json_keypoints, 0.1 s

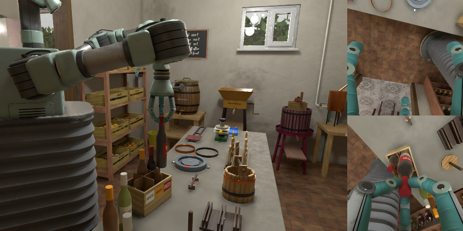R 437 -135 332, 1 0 -100, -33 -94 0, 13, tips 0 -14 144, 12 7 144, -14 8 144. L 540 286 474, 0 0 -100, 0 -100 0, 142, tips 0 82 147, 71 -41 147, -71 -41 147. Base. Camera 124 -932 536, 40 89 -22, 91 -41 2
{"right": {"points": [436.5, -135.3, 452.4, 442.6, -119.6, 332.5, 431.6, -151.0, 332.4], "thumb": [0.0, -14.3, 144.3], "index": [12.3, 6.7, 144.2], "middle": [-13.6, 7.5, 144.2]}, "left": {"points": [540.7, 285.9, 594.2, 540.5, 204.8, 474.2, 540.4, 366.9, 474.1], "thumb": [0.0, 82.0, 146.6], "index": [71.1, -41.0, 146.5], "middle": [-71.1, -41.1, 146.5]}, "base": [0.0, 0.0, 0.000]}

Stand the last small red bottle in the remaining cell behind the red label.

{"right": {"points": [437.7, -135.8, 441.3, 440.5, -126.3, 321.3, 433.9, -145.2, 321.3], "thumb": [0.0, 3.2, 134.4], "index": [-13.4, -4.7, 126.2], "middle": [12.4, -5.7, 126.2]}, "left": {"points": [540.6, 285.8, 594.2, 540.5, 204.7, 474.2, 540.5, 366.8, 474.2]}, "base": [-0.1, 0.0, 0.000]}
